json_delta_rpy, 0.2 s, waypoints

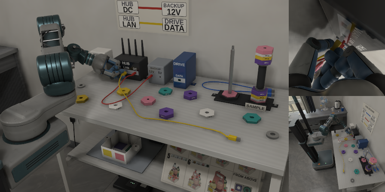R 668 17 856, 42 -79 -44, 0 -49 87, 0, tips 0 -21 161, -23 0 91, 0 -17 120, 7 0 143. Base. Camera -444 -808 1442, 75 48 -47, 50 -86 -7

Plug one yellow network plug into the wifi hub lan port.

{"arm": {"position": {"x": 2.2, "y": 1.6, "z": -1.1}, "thumb": {"thumb_x": 0.0, "thumb_y": 31.5, "thumb_z": -18.3}, "index": {"index_x": -0.5, "index_y": 0.0, "index_z": 7.4}, "middle": {"middle_x": 0.0, "middle_y": -6.8, "middle_z": -13.6}, "ring": {"ring_x": -9.8, "ring_y": 0.0, "ring_z": 8.0}}, "base": {"forward": 0.1, "left": 0.0, "turn_left": 0.0}}
